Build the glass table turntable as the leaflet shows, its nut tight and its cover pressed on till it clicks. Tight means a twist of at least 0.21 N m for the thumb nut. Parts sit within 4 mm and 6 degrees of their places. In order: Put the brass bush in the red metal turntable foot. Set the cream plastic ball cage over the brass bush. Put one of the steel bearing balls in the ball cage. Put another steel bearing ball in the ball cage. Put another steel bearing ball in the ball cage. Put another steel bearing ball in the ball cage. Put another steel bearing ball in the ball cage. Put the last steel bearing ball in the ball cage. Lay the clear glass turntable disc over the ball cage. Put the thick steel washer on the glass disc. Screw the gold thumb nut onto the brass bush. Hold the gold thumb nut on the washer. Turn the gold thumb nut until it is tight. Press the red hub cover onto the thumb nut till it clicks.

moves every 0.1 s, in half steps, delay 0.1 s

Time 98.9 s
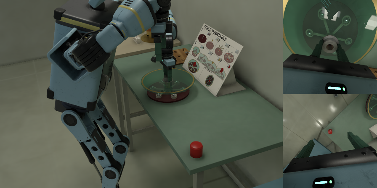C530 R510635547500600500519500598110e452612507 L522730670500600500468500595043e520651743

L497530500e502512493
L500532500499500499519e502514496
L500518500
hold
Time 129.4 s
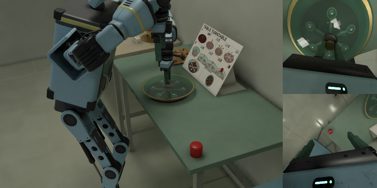C530 R510635547500600500519500598110e452613507 L522731670500600500447500415029e520651743

L501500499499608499500
L501500499499608499500e503482494
L501500499499608499500
L501500499499610499500
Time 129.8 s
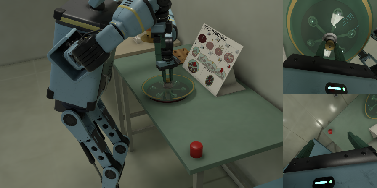C530 R510635547500600500519500598110e452612507 L522731670500600500402500481029e521647742

L501502499500608500500e504482493
L501502499500608500500
L501502499499610499500
L501500499499608499500e504484493
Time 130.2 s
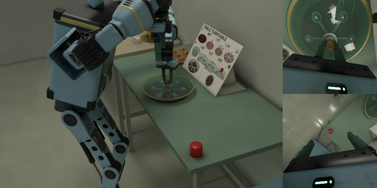C530 R510635547500600500519500598110e452612507 L522731670500600500419499559029e522644741

L501502499499608499500
L501502499499610499500
L501502499499608499500e503484492
L501502499499608499500
